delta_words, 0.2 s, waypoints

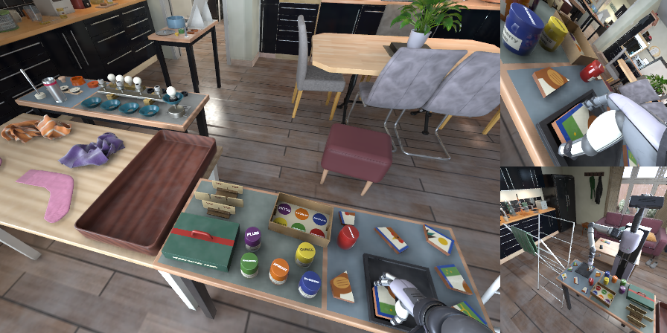R 337 623 143, 0 100 0, 0 0 100, 70, tips 13 0 105, 20 82 106, 5 83 105, -8 36 47. Base. Camera 1502, 0 71 70, 100 0 0

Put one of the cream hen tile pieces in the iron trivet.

R left 1 down 4 close 15t500514500i500495501m500490500r500500500
